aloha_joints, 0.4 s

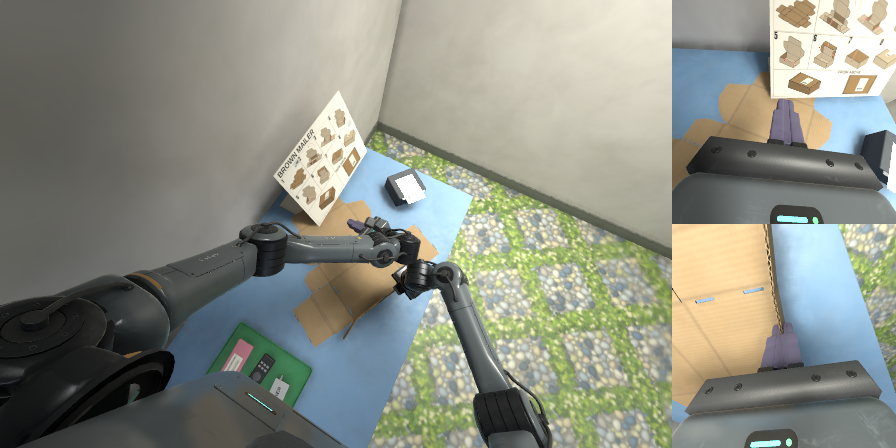R joints 29 17 -54 66 -63 -53 -49, 424 -107 866, 1 1 -100, -43 -90 -1, 3. L joints 39 3 -77 60 4 -114 -52, 494 130 999, 17 82 -55, 98 -21 -2, 0. Torso joints 659. Base. Camera 209 28 1767, 32 18 -93, 49 -87 0
[0.680, 0.056, -1.337, 1.044, 0.078, -1.997, -0.906, 0.00, 0.506, 0.288, -0.938, 1.152, -1.102, -0.924, -0.854, 0.03, 0.659, 0.000, 0.000, 0.000]

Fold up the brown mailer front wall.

[0.684, 0.058, -1.352, 1.051, 0.112, -2.003, -0.932, 0.00, 0.504, 0.292, -0.906, 1.193, -1.183, -0.955, -0.800, 0.00, 0.641, 0.000, 0.000, 0.000]
